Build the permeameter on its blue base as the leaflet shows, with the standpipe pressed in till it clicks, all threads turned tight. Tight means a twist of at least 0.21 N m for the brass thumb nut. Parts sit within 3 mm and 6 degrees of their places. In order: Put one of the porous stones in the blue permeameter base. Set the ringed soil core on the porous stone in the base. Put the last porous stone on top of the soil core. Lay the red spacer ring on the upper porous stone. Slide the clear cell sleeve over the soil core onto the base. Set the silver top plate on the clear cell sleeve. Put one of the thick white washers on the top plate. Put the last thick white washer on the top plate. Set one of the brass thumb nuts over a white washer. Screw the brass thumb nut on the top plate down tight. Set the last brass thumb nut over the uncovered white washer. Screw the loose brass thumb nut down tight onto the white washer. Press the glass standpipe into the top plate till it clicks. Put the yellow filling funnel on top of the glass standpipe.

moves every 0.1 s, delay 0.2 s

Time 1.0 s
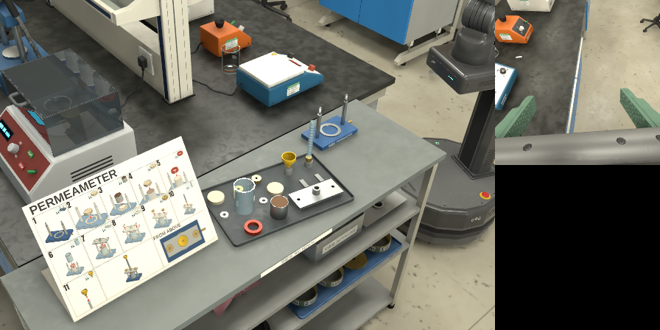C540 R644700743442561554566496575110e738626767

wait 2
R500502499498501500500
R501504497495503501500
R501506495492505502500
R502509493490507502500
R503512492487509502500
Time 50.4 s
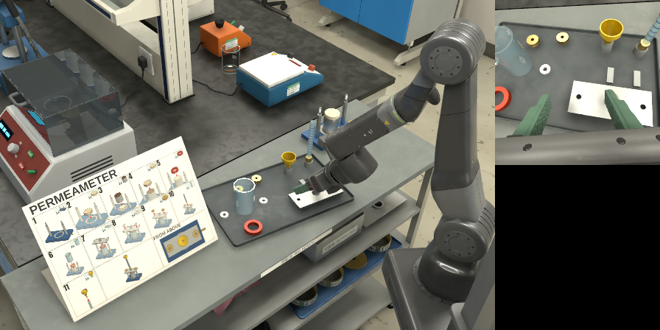C540 R537761534457574551575498566070e594629488

R461510468501504502500
R459510471500504502500
R458510474500504501500
R463509479500503500500
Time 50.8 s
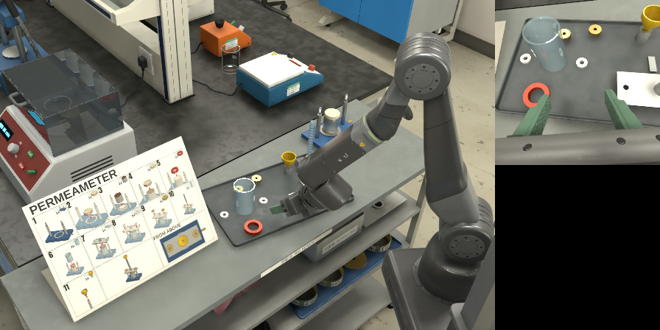C540 R520765520459572555580500560070e578635482

R472507485499502500500
R483504491499502501500
hold
hold
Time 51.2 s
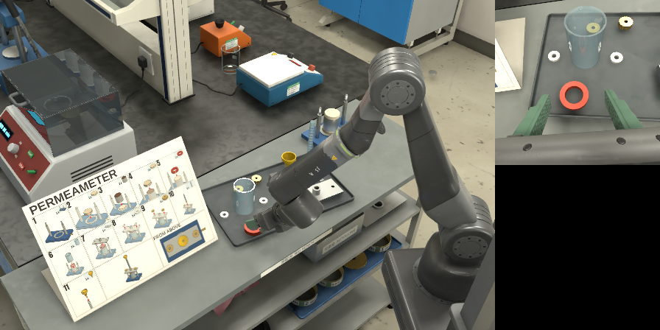C540 R507769513461573557582500557070e569639479

hold
hold
hold
R501500501
R502500502
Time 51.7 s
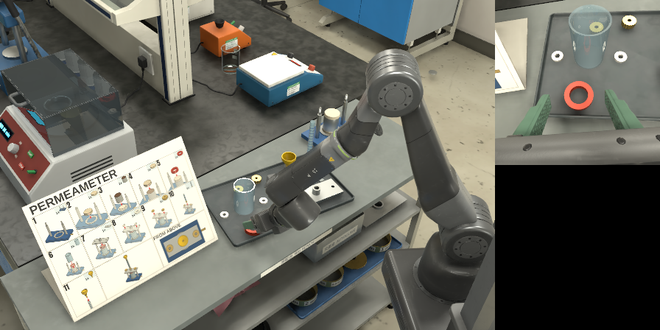C540 R507769513461573557582500557070e569640479

hold
hold
hold
R498507503
R495515506
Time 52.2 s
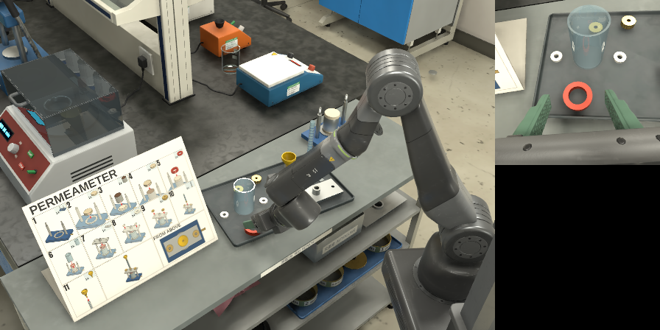C540 R507769513461573557582500557070e569640479

R494520509
R494521510
R496518509
R497512506
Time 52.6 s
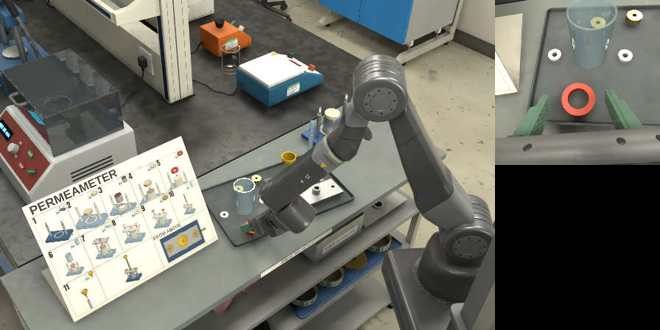C540 R505777517461573557582500557070e561645481

R499505503
hold
R501500500
hold
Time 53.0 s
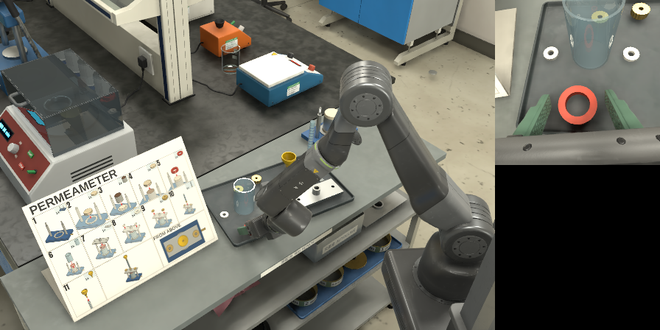C540 R504780518461573557582500557070e558648482

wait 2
R501499500500500500460
R501499500500500500460
R501499500500500500460
R501500500500500500460
R501500500500500500490
R501500500500500500490
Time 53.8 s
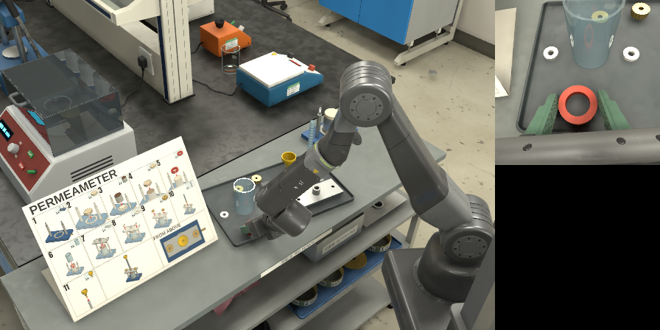C540 R504780518461573557582500557049e557648482

R501494500500500500490
R503484501
R513477505500499500500
R529478511500498500500
R542481517500498500500
